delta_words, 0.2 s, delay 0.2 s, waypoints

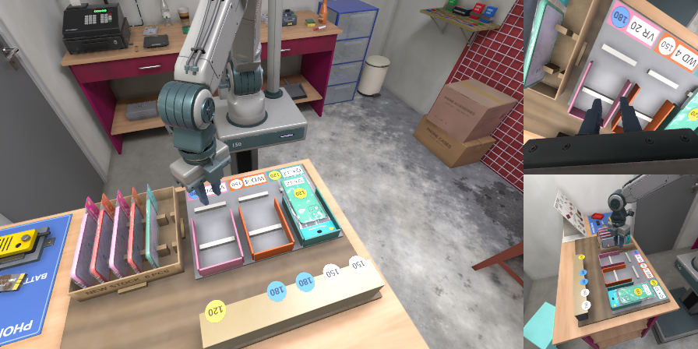R -120 437 353, 1 100 0, 65 0 76, 26. Base. Camera 595, -1 73 69, 100 1 0

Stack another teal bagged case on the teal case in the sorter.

R left 111 down 15 near 47 cw 25 B500500500
